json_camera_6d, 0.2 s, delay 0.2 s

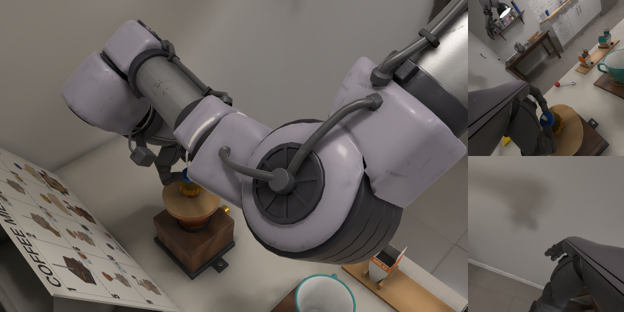R 556 -502 925, -2 71 70, -52 -61 60, 96, tips 15 -12 123, 26 105 124, 5 106 125, -16 106 122, -40 102 103. L -69 32 695, -2 71 70, -83 38 -41, 12, tips 15 -27 108, 22 -63 109, 5 -45 64, -12 -42 58, -28 -39 52. Base. Camera 1455, 2 -71 -70
{"right": {"position": [0.556, -0.502, 0.925], "rotation": [-0.852, 0.358, -0.383, -0.523, -0.607, 0.598], "gripper": 0.096, "thumb": [0.015, -0.012, 0.123], "index": [0.026, 0.105, 0.124], "middle": [0.005, 0.106, 0.125], "ring": [-0.016, 0.106, 0.122], "little": [-0.040, 0.102, 0.103]}, "left": {"position": [-0.069, 0.032, 0.695], "rotation": [0.557, 0.593, -0.581, -0.830, 0.380, -0.407], "gripper": 0.012, "thumb": [0.015, -0.027, 0.108], "index": [0.022, -0.063, 0.109], "middle": [0.005, -0.045, 0.064], "ring": [-0.012, -0.042, 0.058], "little": [-0.028, -0.039, 0.052]}, "base": [0.000, 0.000, 0.000]}

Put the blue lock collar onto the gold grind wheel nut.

{"right": {"position": [0.556, -0.502, 0.925], "rotation": [-0.852, 0.357, -0.383, -0.523, -0.607, 0.598], "gripper": 0.096, "thumb": [0.015, -0.012, 0.123], "index": [0.026, 0.105, 0.124], "middle": [0.005, 0.106, 0.125], "ring": [-0.016, 0.106, 0.122], "little": [-0.040, 0.102, 0.103]}, "left": {"position": [-0.069, 0.037, 0.701], "rotation": [0.558, 0.593, -0.581, -0.830, 0.380, -0.408], "gripper": 0.000, "thumb": [0.016, -0.029, 0.107], "index": [0.022, -0.058, 0.107], "middle": [0.005, -0.045, 0.064], "ring": [-0.011, -0.041, 0.058], "little": [-0.028, -0.039, 0.052]}, "base": [0.000, 0.000, 0.000]}
